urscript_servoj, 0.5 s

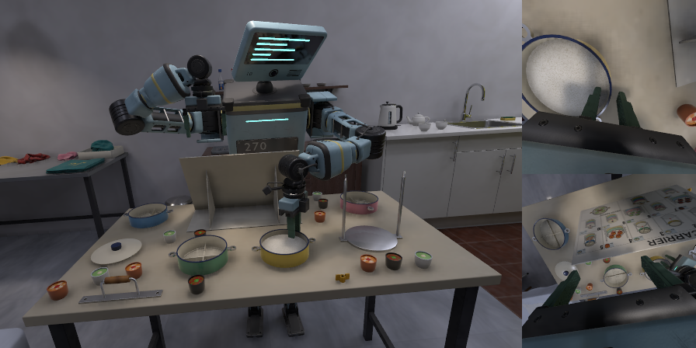R joints 121 50 -58 129 -59 116 -93, 319 -223 1165, 0 -1 -100, 0 100 -1, 110. L joints 101 17 -92 89 79 -84 -54, 495 42 863, 0 0 -100, -81 58 0, 30. Torso joints 441. Base. Camera 1261 -93 1287, -96 5 -29, 7 100 -5
servoj([2.1197, 0.8756, -1.0087, 2.2484, -1.0302, 2.0186, -1.6177]) # right
rq_move(0) # right
servoj([1.7566, 0.3033, -1.6030, 1.5458, 1.3703, -1.4707, -0.9359]) # left
rq_move(187) # left
set_torso([0.441])
set_base([0.000, 0.000, 0.0000])

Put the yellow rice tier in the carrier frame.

rq_move(255) # left
set_base([0.000, 0.000, -0.0002])
